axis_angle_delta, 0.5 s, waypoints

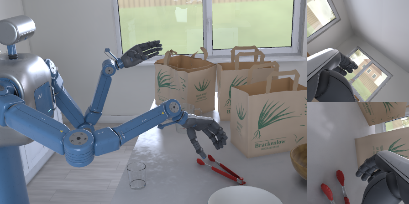R 989 -98 76, 48 -34 -81, 58 81 0, 93, tips 21 9 177, 30 124 178, 6 124 178, -18 125 173, -39 127 155. L 667 424 443, 91 -39 13, -34 -89 -31, 136, tips 21 15 175, 30 -148 177, 6 -149 178, -18 -150 173, -40 -147 146. Camera 989 -1643 844, -15 93 -32, 99 14 -6

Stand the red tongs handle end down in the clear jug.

right position: -2.1 1.2 -1.5; rotation: 0.03 -0.01 -1.00 15.4; gripper: 9.3; thumb: 0.0 0.0 0.0; index: 0.0 0.0 0.0; middle: 0.0 0.0 0.0; ring: 0.0 0.0 0.0; little: 0.0 0.0 0.0
left position: 0.0 0.0 0.0; rotation: 0.58 -0.82 0.03 0.1
